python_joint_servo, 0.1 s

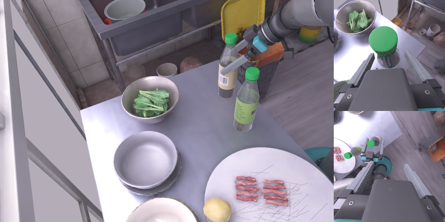R joints 125 23 -107 71 -59 98 -134, 456 -94 390, 0 0 -100, 0 -100 0, 80. L joints 102 13 -125 107 46 -63 111, 487 -7 138, 66 -3 -75, -5 -100 0, 80. Torso joints 270. Camera 420 606 635, 29 -58 -76, -94 -32 -12
right.servo_j([2.176, 0.394, -1.862, 1.236, -1.036, 1.717, -2.342])
right.gripper.move(0.080)
left.servo_j([1.787, 0.232, -2.182, 1.870, 0.796, -1.099, 1.943])
left.gripper.move(0.080)
torso.move(0.270)

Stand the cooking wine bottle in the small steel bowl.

left.servo_j([1.782, 0.232, -2.182, 1.861, 0.792, -1.093, 1.940])
